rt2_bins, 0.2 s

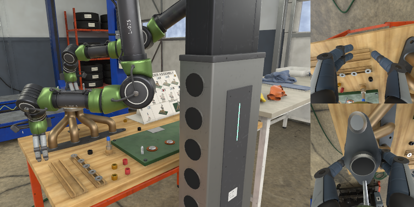R 641 202 185, -3 0 -100, -100 -2 3, 52, tips 0 -37 144, 12 33 146, -12 33 146. L 349 424 65, 0 0 -100, 97 -26 0, 43, tips 0 30 145, 12 -29 146, -12 -29 146. Base. Camera -524 574 453, 76 -60 -25, -62 -79 -1

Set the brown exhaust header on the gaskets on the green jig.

0 128 128 131 129 137 128 182 128 128 128 128 128 128 128 128 128 128 128 128 128 128 128 168 128 128 128 128 128 128 128 128 128 128 128 128
